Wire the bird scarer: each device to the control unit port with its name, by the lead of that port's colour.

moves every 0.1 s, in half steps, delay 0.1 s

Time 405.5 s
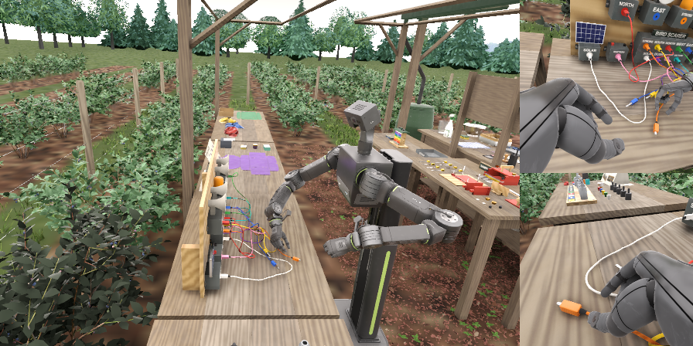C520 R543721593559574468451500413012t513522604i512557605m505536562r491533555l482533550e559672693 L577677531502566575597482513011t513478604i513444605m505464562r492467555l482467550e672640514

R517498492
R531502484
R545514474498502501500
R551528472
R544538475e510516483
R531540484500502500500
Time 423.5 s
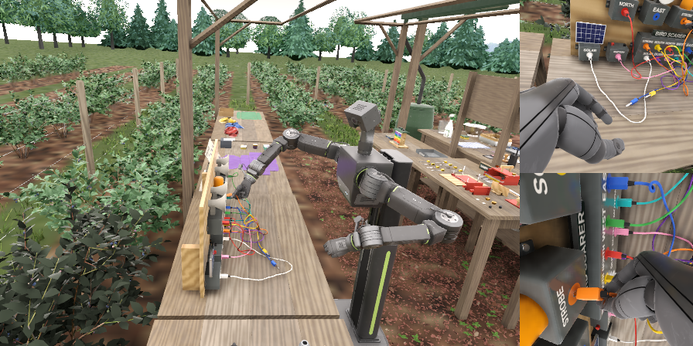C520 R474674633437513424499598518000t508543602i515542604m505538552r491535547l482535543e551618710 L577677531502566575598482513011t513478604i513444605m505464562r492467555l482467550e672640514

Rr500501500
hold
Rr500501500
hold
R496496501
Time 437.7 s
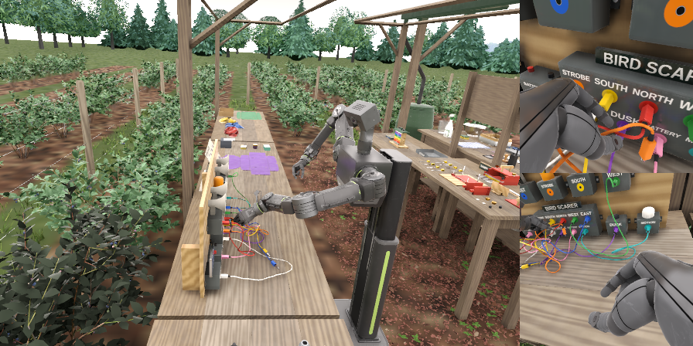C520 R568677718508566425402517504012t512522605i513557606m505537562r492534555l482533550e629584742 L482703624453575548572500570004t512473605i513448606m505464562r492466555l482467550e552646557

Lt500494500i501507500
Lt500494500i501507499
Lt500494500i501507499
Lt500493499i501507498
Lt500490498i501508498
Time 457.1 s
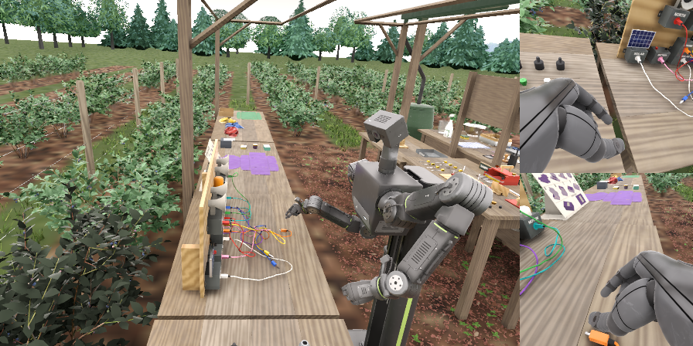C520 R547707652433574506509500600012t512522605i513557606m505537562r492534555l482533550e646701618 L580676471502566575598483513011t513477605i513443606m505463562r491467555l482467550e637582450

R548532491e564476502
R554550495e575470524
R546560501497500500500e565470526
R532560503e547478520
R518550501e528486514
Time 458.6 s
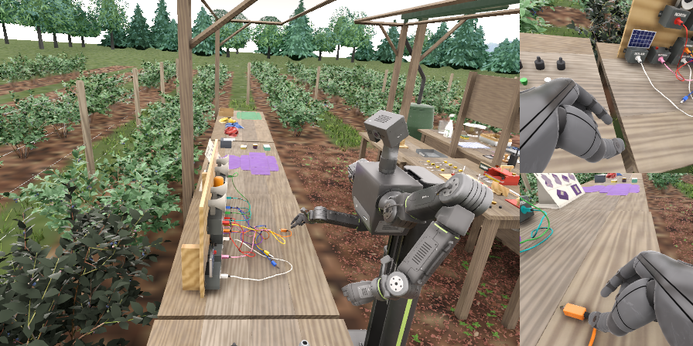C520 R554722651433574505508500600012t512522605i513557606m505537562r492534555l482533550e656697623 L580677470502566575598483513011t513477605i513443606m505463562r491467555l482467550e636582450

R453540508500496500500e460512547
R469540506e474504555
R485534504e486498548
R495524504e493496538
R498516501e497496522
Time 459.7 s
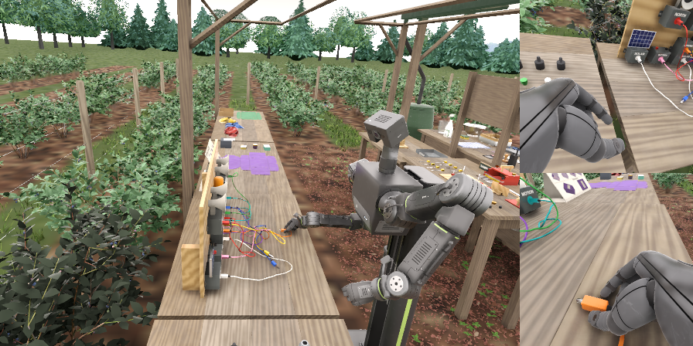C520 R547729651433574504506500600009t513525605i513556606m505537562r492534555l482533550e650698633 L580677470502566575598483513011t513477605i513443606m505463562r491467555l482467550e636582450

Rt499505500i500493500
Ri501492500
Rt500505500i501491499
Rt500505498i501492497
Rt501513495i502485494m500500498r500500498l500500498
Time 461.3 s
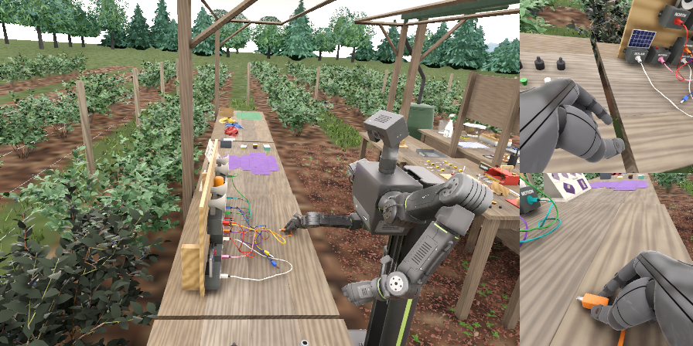C520 R547729651433574504506500600001t513530604i514550606m505537555r491534549l482534544e650698633 L580677470502566575598483513011t513477605i513443606m505463562r491467555l482467550e636582450

R495454504494492509500t501515495i502484494m500500498r500501498
R483442508489488516500t501509497i501489496l500501499
R460440507480480520500t501510497r500501499e490490550
R438442507470474523500t501512496i501488496e472490566
R416442501460472520500t502514495i502486495e446492578
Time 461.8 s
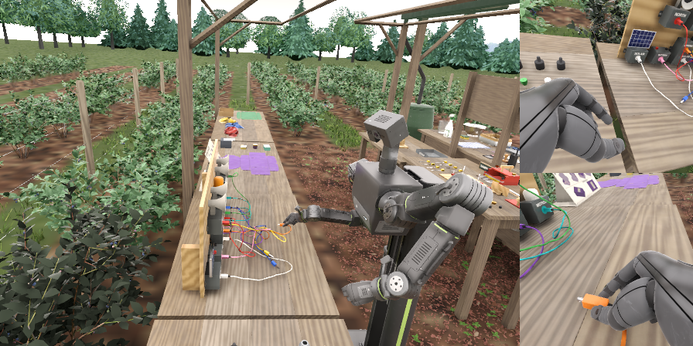C520 R542719652427567491496510599002t513529605i513550606m505537553r492536547l482535543e650696640 L580677470502566575598483513011t513477605i513443606m505463562r491467555l482467550e636582450

R401440495452472516500t502516494i503484494e423492578
R395436487447476510500t502518493i503482493e400494570
R394434479446480501500t503520492i504480491e383494561
R400430473444484492500t502521491i504478490e371490552
R406424468445488486500e364472562
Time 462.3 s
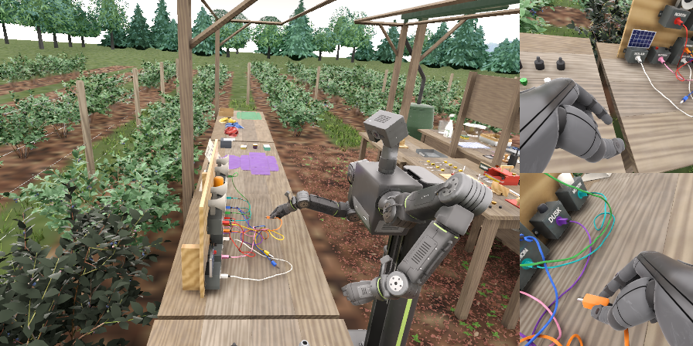C520 R522707648427554458481542589001t513530604i513549606m505537553r492536547l482535543e631695652 L580677470502566575598483513011t513477605i513443606m505463562r491467555l482467550e636582450

R415418466446494481500e364450575
R420414467448498477500e370430583
R427414470452502476500e377412583
R430416473455504476500e386402575
R428420477456506478500t504521492e393404558
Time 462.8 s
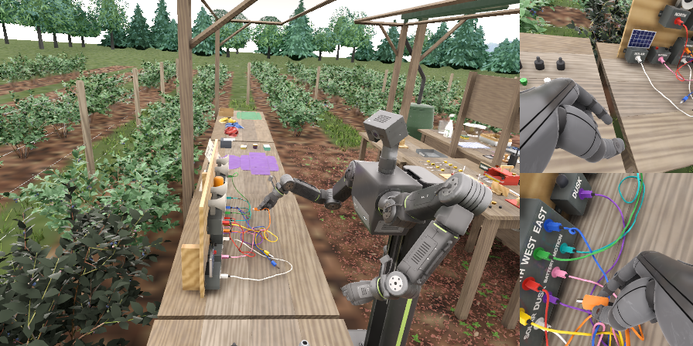C520 R506691640435546439487572568001t512530604i514550606m505537553r492536547l482535543e605683667 L579677470502566575598483513011t513477605i513443606m505463562r491467555l482467550e636582450

R421424482460508480500e395410537
R412428483461510482500e395420514
R406432485465510484500e395424497
R406442485472508486500e402430486
R413454488479506488500e414434482
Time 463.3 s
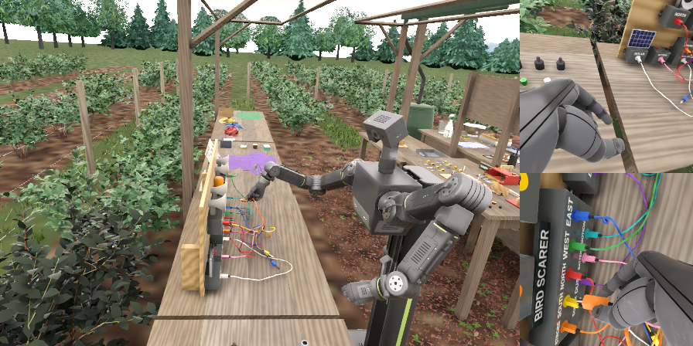C520 R488677636437537432500588548001t512530604i514549606m505537553r492536547l482535543e585667670 L579677470502566575598483513011t513477605i513443606m505463562r491467555l482467550e637582450

R430470493487506492500t505521491e434448482
R446482498491504494500e452460483
R463492500e469472488
R476496501t504518493i502481492e480480493
R487500502t504512496i501487496e489484498
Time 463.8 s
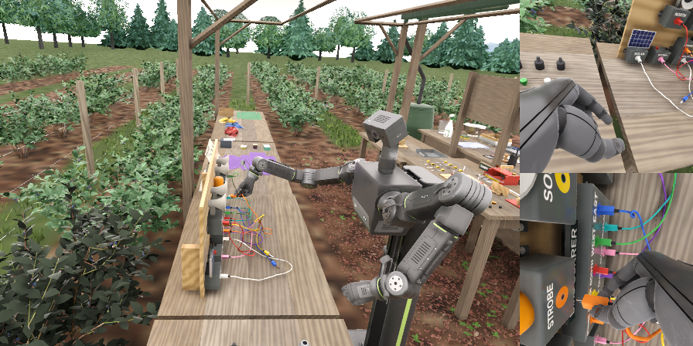C520 R477673634437535431505591542001t513530604i515550606m505537553r492536547l482535543e575659667 L580677470502566575598483513011t513477605i513443606m505463562r491467555l482467550e637582450

R494500502t504510496i500489496e495486504
Rt504510497
Rt503510497
hold
hold
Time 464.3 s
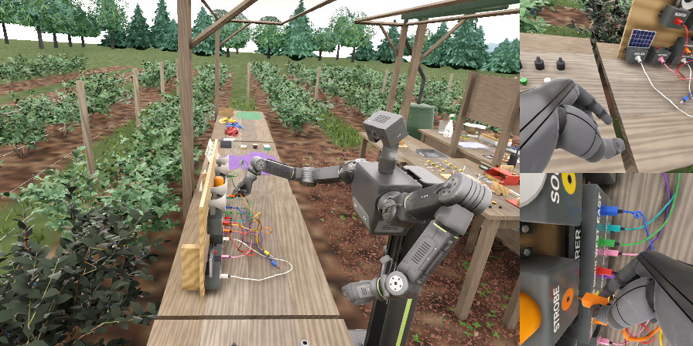C520 R476673635436535431505591542002t515529605i514550606m505537553r492536547l482535543e574657668 L580677470502566575598483513011t513477605i513443606m505463562r491467555l482467550e637582450

hold
hold
R503498498
Rt500511497i501490497
hold
hold
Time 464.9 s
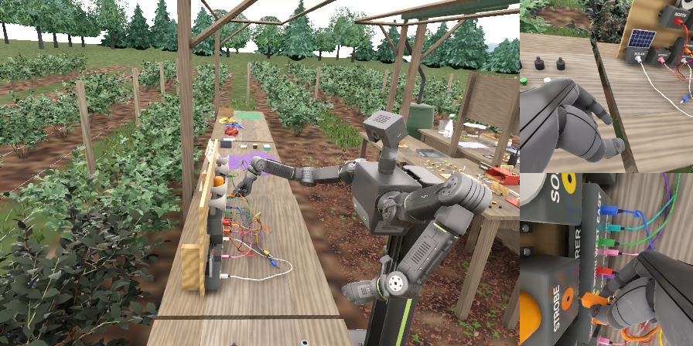C520 R476673634436535431505591542002t515529605i513550606m505537553r492536547l482535543e574657668 L580677470502566575598483513011t513477605i513443606m505463562r491467555l482467550e637582450

hold
hold
hold
Re502478513
Re504458525
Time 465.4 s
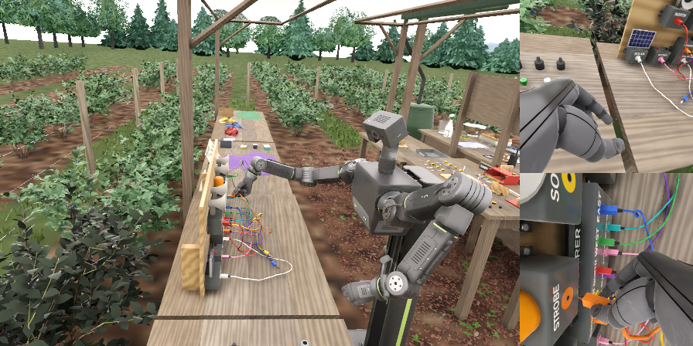C520 R476673634437535431505591542002t515530605i513551606m505537553r492536547l482535543e574657668 L580677470502566575598483513011t513477605i513443606m505463562r491467555l482467550e637582450

Re504440532
Rt500511496i502487496e504434532
Rt501513495i503485495e503432528
Rt501515494i503483493e502432523
Rt501517493i503481492e500436517
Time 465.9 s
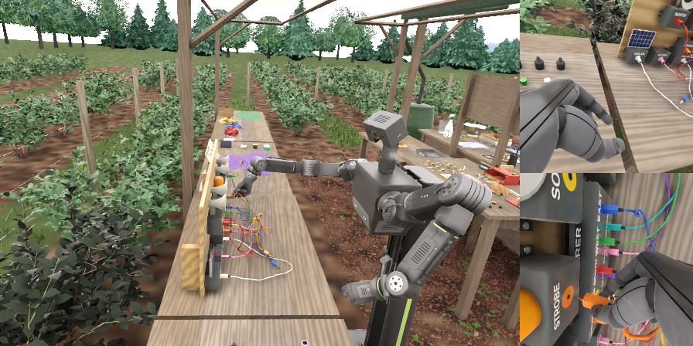C520 R476673634436535431505591542001t514530604i514550606m505537553r492536547l482535543e575644674 L580677470502566575598483513011t513477605i513443606m505463562r491467555l482467550e637582450

Rt501515494i502483493e500440513
Rt501514495i502486495e496440508
Rt501510497i502489497m500501500e496448505
hold
hold
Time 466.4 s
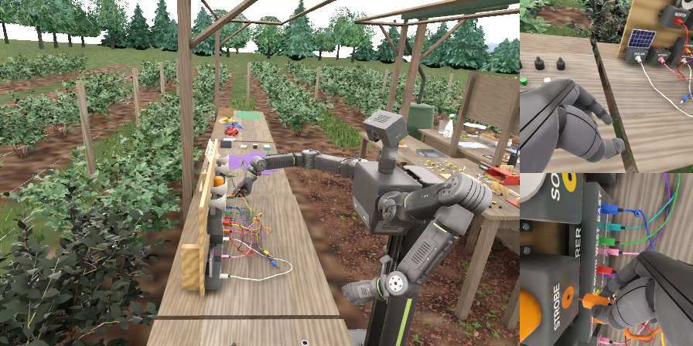C520 R476673634436535431505591542002t514529605i513550606m505538553r492536547l482535543e575634676 L580677470502566575598483513011t513477605i513443606m505463562r491467555l482467550e637582450

hold
hold
hold
R494498499500500503500
R489498498501498504500
R486498498
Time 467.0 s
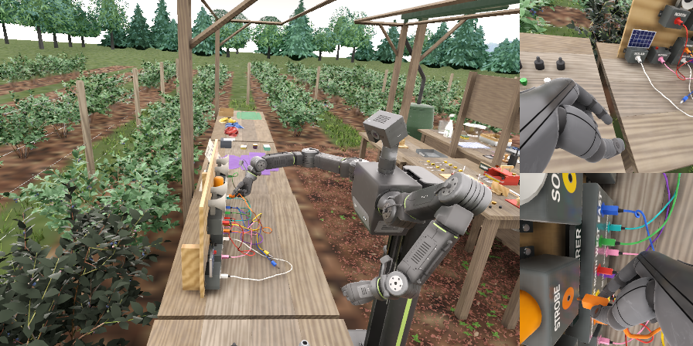C520 R475673634436535431503591542002t514529605i513550606m505538553r492536547l482535543e575633676 L580677470502566575598483513011t513477605i513443606m505463562r491467555l482467550e637582450

R489500498500498503500
R490502497
R493502498
R493500498500502500500
R494498499500502497500
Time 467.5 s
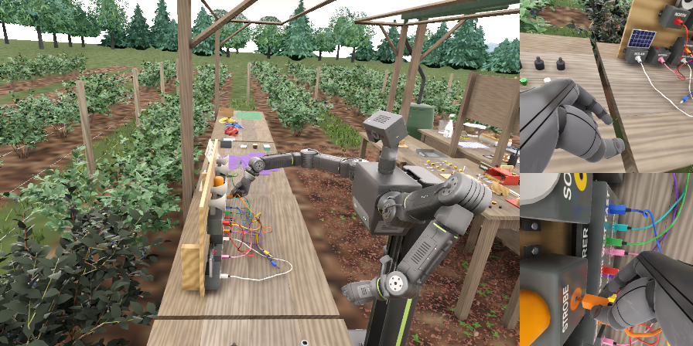C520 R473673634436534431503591542002t514529605i513550606m505538553r492536547l482535543e573634674 L580677470502566575598483513011t513477605i513443606m505463562r491467555l482467550e637582450

R494496499
R494496499501502494500t502512496i502488495
R494498499t502514495i502485494
R496498498500502497500t503516494i503483493
Rt504517494i503481493
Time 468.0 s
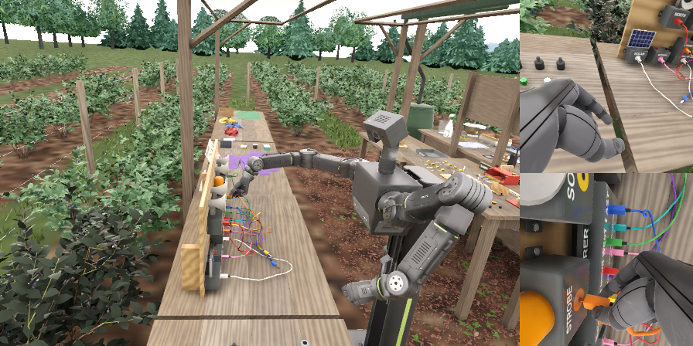C520 R472673634437536432506590542001t512530604i513550606m505538553r492536547l482535543e571633673 L580677470502566575598483513011t513477605i513443606m505463562r491467555l482467550e637582450

Rt505519492i504480491
Rt505521491i504478490
hold
hold
R494498499500502497500t505523489i505475488
R489498498501504494500t506526488i506472486
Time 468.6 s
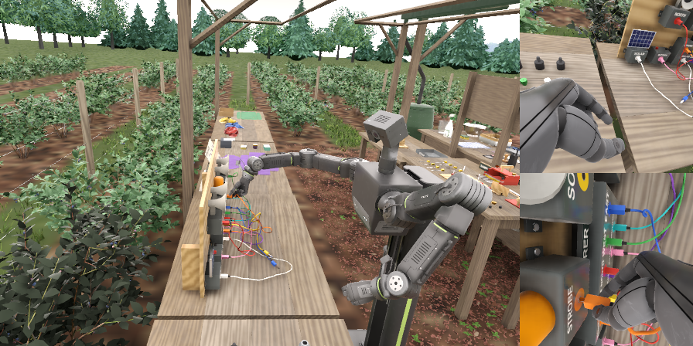C520 R472673634436536432506590542001t512531604i513550606m505538553r492536547l482535543e571633673 L580677470502566575598483513011t513477605i513443606m505463562r491467555l482467550e637582450

R486498498498504491500t506526487
R484496495500504490500
R482496496500506490500t507526487i506471485
R479496496500506490500
R478498497
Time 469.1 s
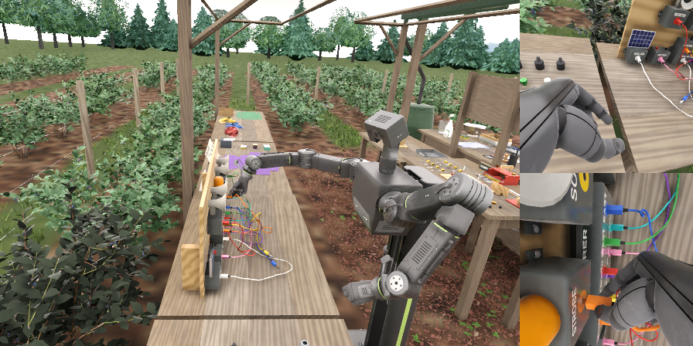C520 R471673634437540434513590542000t510532603i513551606m505538553r492536547l482535543e568632670 L580677470502566575598483513011t513477605i513443606m505463562r491467555l482467550e636582450

R479500498499504496500t510524489
R480500497500502497500t507523489
hold
hold
hold
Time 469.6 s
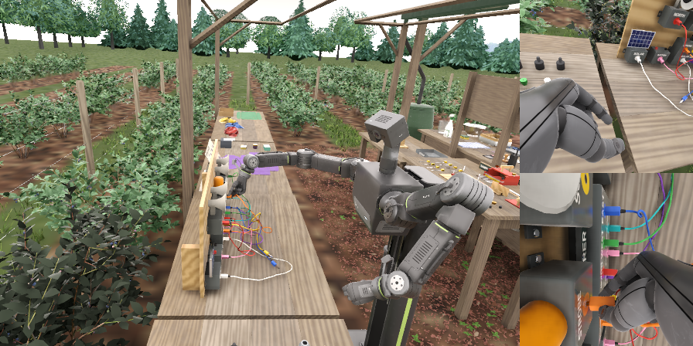C520 R470673634437543435517589542000t505534602i513551606m505538553r492536547l482535543e566632667 L580677470502566575598483513011t513477605i513443606m505463562r491467555l482467550e636582450

R488500494
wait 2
R487500492
R486500491
R486500488
R485500486
R485498486
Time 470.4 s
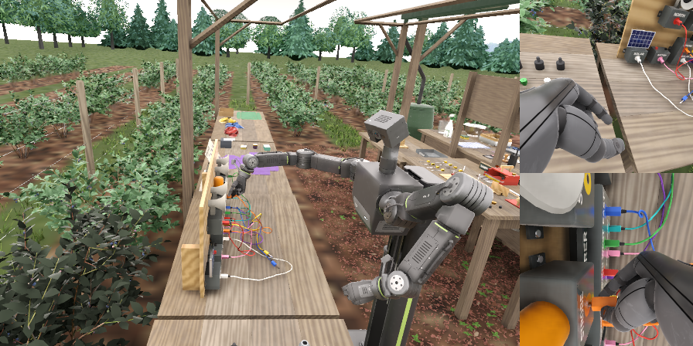C520 R469673634437543435517589542000t504535601i513551606m505538553r492536547l482535543e566632667 L580676470502566575598483513011t513477605i513443606m505463562r491467555l482467550e636582450

R483496488
R484496489
R484498492
hold
R486500491
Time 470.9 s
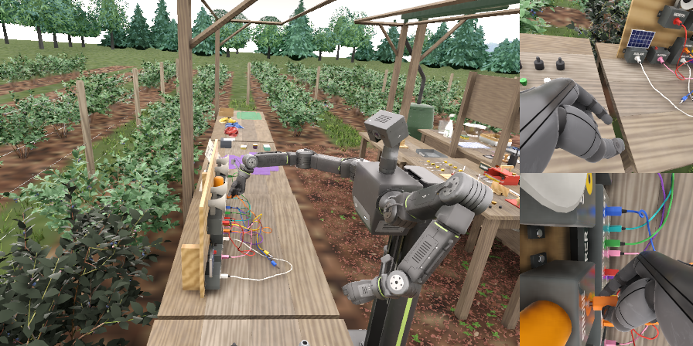C520 R469673634437543435518589542000t503536601i513552606m505538553r492536547l482535543e565632667 L580676470502566575598483513011t513477605i513443606m505463562r491467555l482467550e636582450

hold
hold
R500502500
R510502507
R512502509
R509502508t508516494i504476490
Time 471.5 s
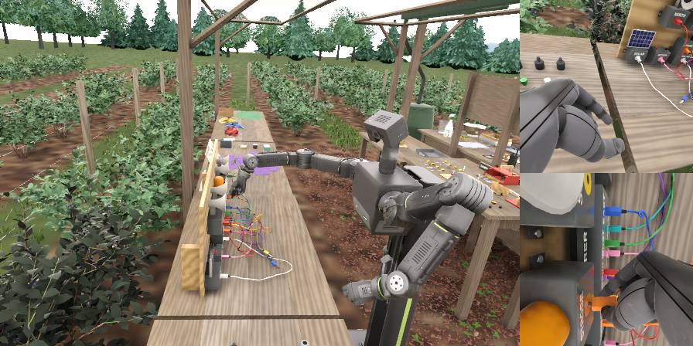C520 R470673634437543435517589542000t504535602i513551606m505538553r492536547l482535543e567632668 L580677470502566575598483513011t513477605i513443606m505463562r491467555l482467550e637582450

Rt503506498i501492498
Rt499501499i499502500
Rt500500499i499503500
Rt500500499i499503500
Rt501499500i499503500
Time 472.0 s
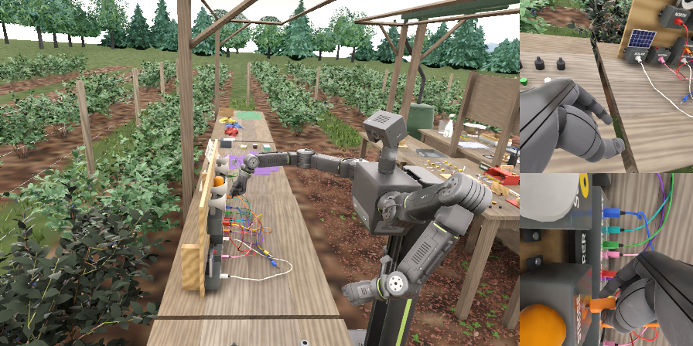C520 R470673635437543435517589542002t502531602i513553606m505538553r492536547l482535543e568632669 L580677470502566575598483513011t513477605i513443606m505463562r491467555l482467550e637582450

Rt502496500i499505499m500500501r500499501l500499501
Rt507492502m500501503r500498503
Rt510491502i500502499m500499504r500499505l500498504
Rt509493502m500498507r500499504
Rt504498501i500499500m500499504l500500504
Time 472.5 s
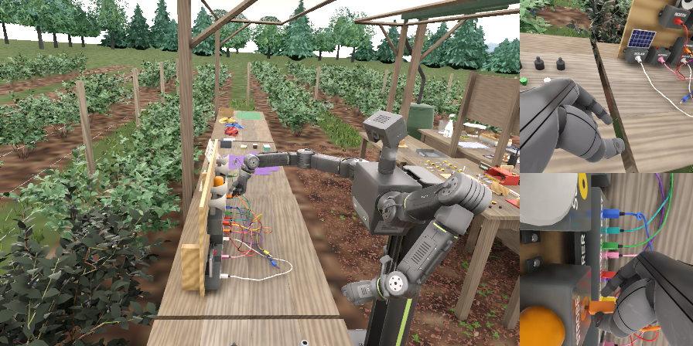C520 R470673635437543435517589542012t511522604i512557605m505537557r492534551l482533546e568632669 L580677470502566575598483513011t513477605i513443606m505463562r491467555l482467550e637582450

Rt501500501m500501503r500500502l501500503
Rm500500502r500500502l501500503
Ri500499500m500500502l501499502
Rr500500502l500500501
Rm500500502r500500502l500500501
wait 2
R510502497499496506500
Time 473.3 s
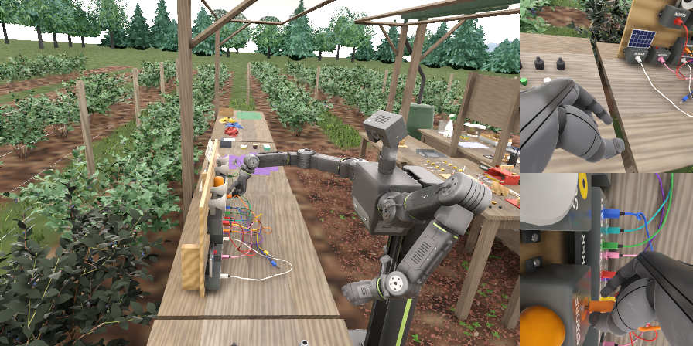C520 R470673635437543435517589542012t512522605i513557605m505537562r492534555l482533550e568632669 L580677470502566575598483513011t513477605i513443606m505463562r491467555l482467550e637582450

R516504495500494513500
R524506495499492518500e529504528
R527506492498492521500
R530506493498490521500
R528506491499490518500
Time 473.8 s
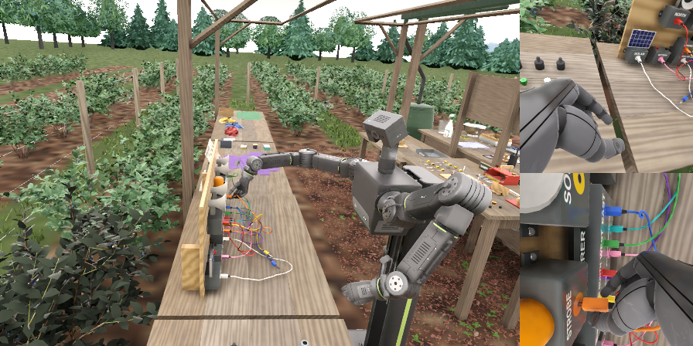C520 R473674634436536432507590542012t512522605i513557605m505537562r492534555l482533550e573633675 L580677470502566575598483513011t513477605i513443606m505463562r491467555l482467550e637582450

R521504494500492513500
hold
hold
Rt500503500i500497500
Rt500505500i500495500
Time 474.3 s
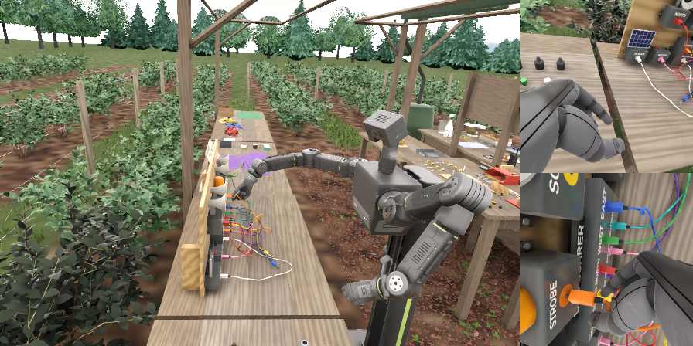C520 R476675633436532430499591542012t512522605i513557605m505537562r492534555l482533550e576634677 L580677470502566575598483513011t513477605i513443606m505463562r491467555l482467550e637582450

Rt500505500i500495500
Rt500505500i500494500
Rt501505500i501494500
Rt500505500i501494500
Rt500505500i501494500
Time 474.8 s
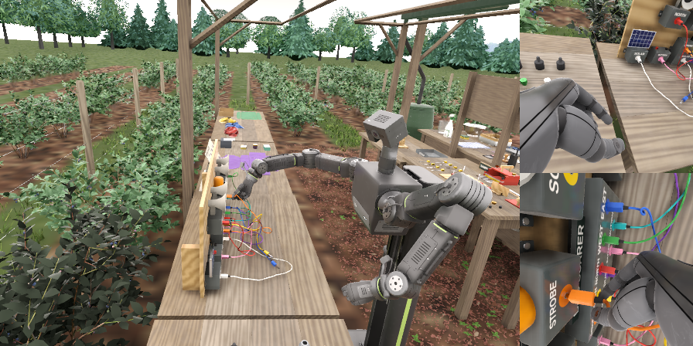C520 R476675633436532430499591542001t513530605i513549606m505537562r492534555l482533550e576634677 L580677470502566575598483513011t513477605i513443606m505463562r491467555l482467550e637582450

Rt500505500i501494500
Rt500506500i501494499
Rt500506499i500498499
Rt500508499
R496496498t501507498i501493498
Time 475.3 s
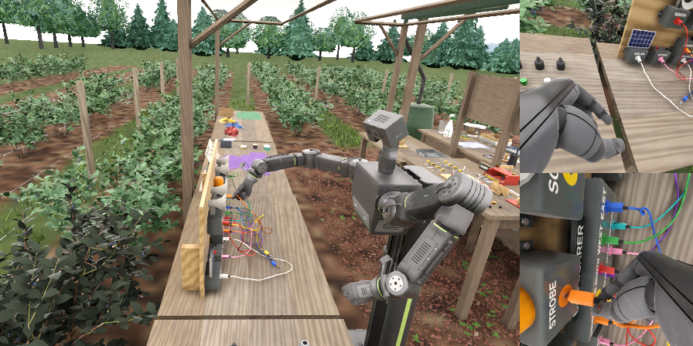C520 R476675633436532430499591542000t512533605i514546606m505537562r492534555l482533550e576634677 L580677470502566575598483513011t513477605i513443606m505463562r491467555l482467550e637582450

R493494498t501513496i502487496m500500498r500500498l500500499
R490492497t502518493i503482493m500500497l501500498
R488492497t503519492i504481492r500500497
R483494498t503518493m500500497l501500498
R480496497m500500497r500500498l500500498
